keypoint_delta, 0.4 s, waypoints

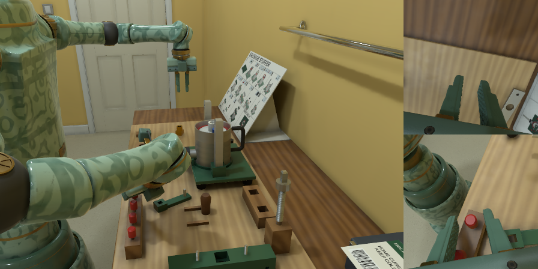R -160 413 627, -44 71 55, 78 1 63, 35. L -78 326 1223, 1 100 0, 99 -1 13, 22. Base. Camera 485, 0 39 92, 100 1 0

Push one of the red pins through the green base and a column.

R500496500527501521473500478 L500500500 B500500500
